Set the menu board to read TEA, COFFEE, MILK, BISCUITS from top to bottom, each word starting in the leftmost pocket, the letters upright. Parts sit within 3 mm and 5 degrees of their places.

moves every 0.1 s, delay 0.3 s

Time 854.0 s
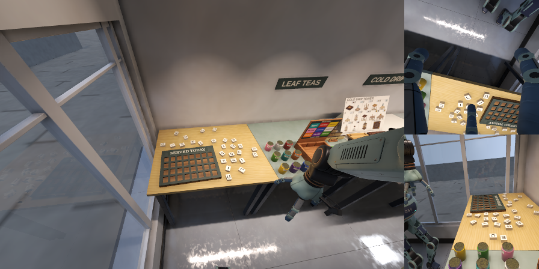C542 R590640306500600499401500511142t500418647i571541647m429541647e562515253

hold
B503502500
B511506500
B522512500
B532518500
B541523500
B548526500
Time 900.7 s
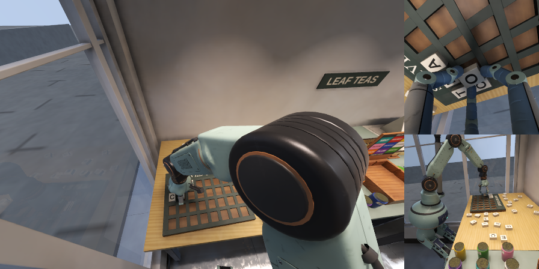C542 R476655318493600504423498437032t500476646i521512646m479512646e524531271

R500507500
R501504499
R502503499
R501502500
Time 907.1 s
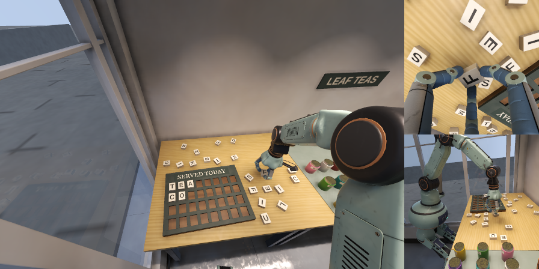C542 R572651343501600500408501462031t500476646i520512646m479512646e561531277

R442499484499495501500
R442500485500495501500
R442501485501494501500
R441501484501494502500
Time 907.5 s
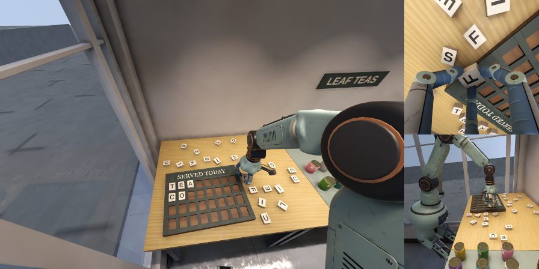C542 R546650336500600500411500454031t500476646i520512646m480512646e552527272

R441501484501494503500
R441501485501494503500
R442502485501494502500
R444503485501495502500
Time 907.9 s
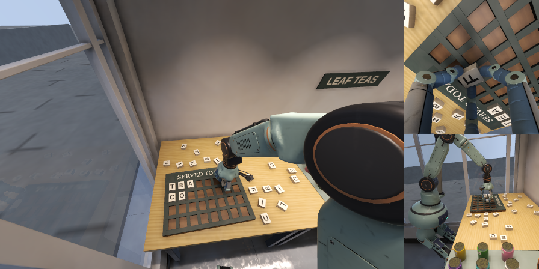C542 R524651330499600502415500447031t500476646i520512646m480512646e545526270

R448505487501495503500
R457507489501496503500
R472507493501497502500
R484506496
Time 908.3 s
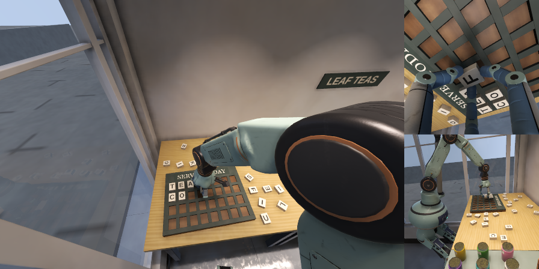C542 R496652322496600504421499439031t500476646i520512646m480512646e534527269

R492504498
hold
Rt500509497i492494497m509492496
hold
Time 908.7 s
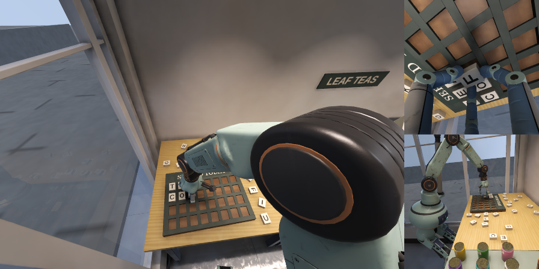C542 R487655320495600504422499437031t500476646i520512646m480512646e529529270

hold
R501506501500499499500
R501512501501499498500
R500512501
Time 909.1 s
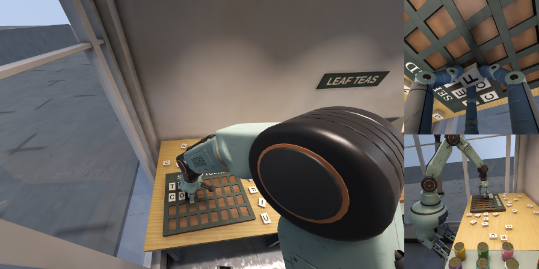C542 R487655320494600504422498437031t500476646i520511646m479511646e529529270

R500507500
R501504499
R502502499
R501502500
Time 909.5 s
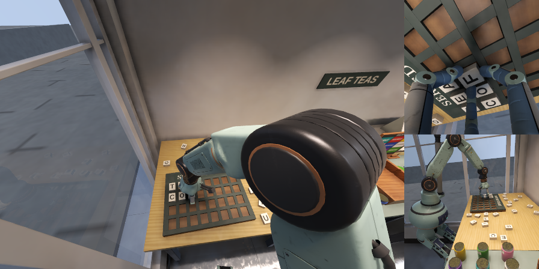C542 R487659320496600505423500436031t500476647i520511646m479511646e528531272

R500502500
hold
hold
R500501500500499500500t500505498i496497498m505496498
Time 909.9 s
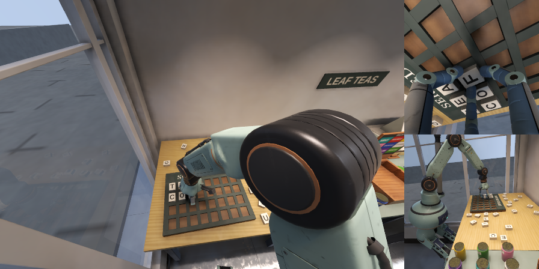C542 R488660320496600505423500436031t500476646i520511646m479511646e528532273

Rt500501500i499500500m501500500
R501500500t500498500i502501500m498501500
R501499500t500496500i504502500m497502500
R500493500i504502500m497502499
R502488500m498501500
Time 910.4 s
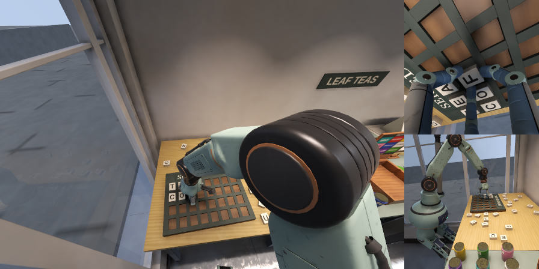C542 R488660320496600505423500436033t500475647i520512646m478512647e528532273

R512487501499502499500t500499500
R526488503498505499500i501501500m499501500
R544489505497509498500
R557491507497512498500
